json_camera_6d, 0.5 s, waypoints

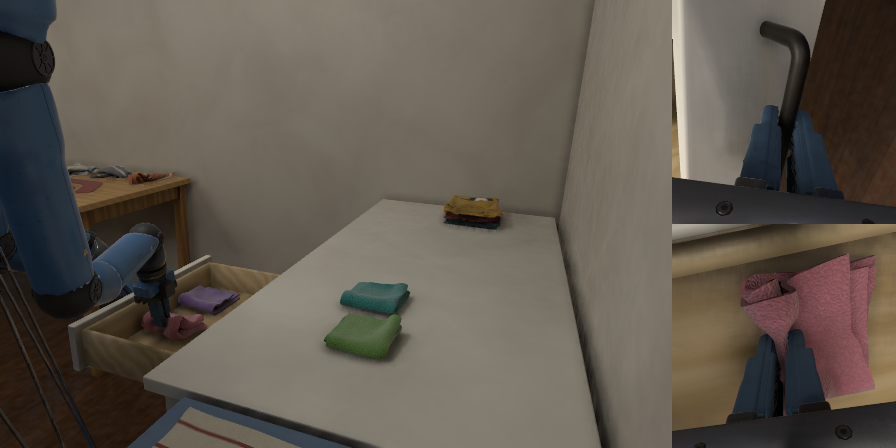R -432 238 1184, 2 91 41, 36 -39 85, 10. L -538 207 1299, 72 69 -9, -60 68 43, 12. Base. Camera 1287, 2 -96 -28
{"right": {"position": [-0.432, 0.238, 1.184], "rotation": [-0.933, -0.127, 0.338, 0.360, -0.391, 0.847], "gripper": 0.010}, "left": {"position": [-0.538, 0.207, 1.299], "rotation": [-0.361, 0.251, -0.898, -0.597, 0.678, 0.429], "gripper": 0.012}, "base": [0.000, 0.000, 0.000]}

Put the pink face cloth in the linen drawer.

{"right": {"position": [-0.431, 0.247, 1.192], "rotation": [-0.933, -0.126, 0.338, 0.361, -0.346, 0.866], "gripper": 0.006}, "left": {"position": [-0.541, 0.211, 1.299], "rotation": [-0.373, 0.257, -0.892, -0.599, 0.667, 0.443], "gripper": 0.000}, "base": [0.000, 0.000, 0.000]}
